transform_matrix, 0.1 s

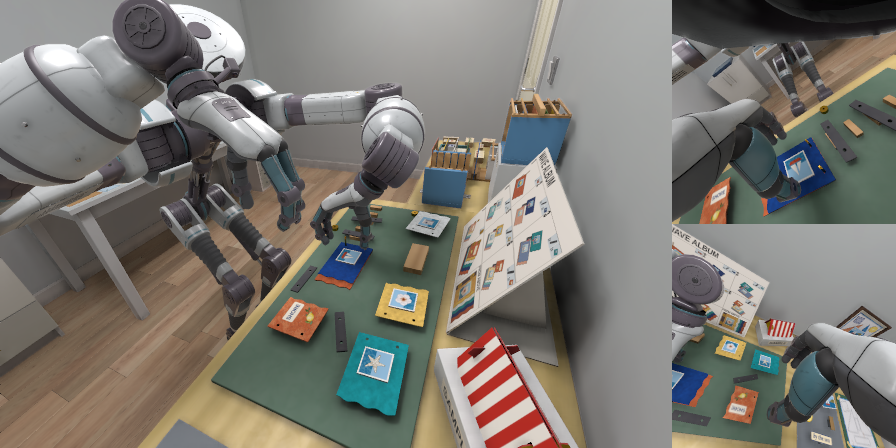R 704 -289 291, 0 0 -100, 100 1 0, 79, tips 21 8 153, 30 108 155, 6 108 155. L 672 -54 76, 0 0 -100, 98 20 0, 77, tips 21 -9 153, 30 -106 154, 6 -106 155. Camera 1048 -542 506, -54 65 -53, 80 60 -7
right matrix: -0.009 1.000 -0.002 0.704 1.000 0.009 0.001 -0.289 0.001 -0.002 -1.000 0.291; gripper: 0.079; thumb: 0.021 0.008 0.153; index: 0.030 0.108 0.155; middle: 0.006 0.108 0.155
left matrix: -0.199 0.980 0.002 0.672 0.980 0.199 -0.005 -0.054 -0.005 0.001 -1.000 0.076; gripper: 0.077; thumb: 0.021 -0.009 0.153; index: 0.030 -0.106 0.154; middle: 0.006 -0.106 0.155

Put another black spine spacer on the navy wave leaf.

right matrix: -0.009 1.000 -0.002 0.704 1.000 0.009 0.001 -0.288 0.001 -0.002 -1.000 0.291; thumb: 0.022 0.008 0.153; middle: 0.006 0.108 0.154
left matrix: -0.199 0.980 0.002 0.672 0.980 0.199 -0.004 -0.054 -0.004 0.001 -1.000 0.079; middle: 0.006 -0.107 0.155
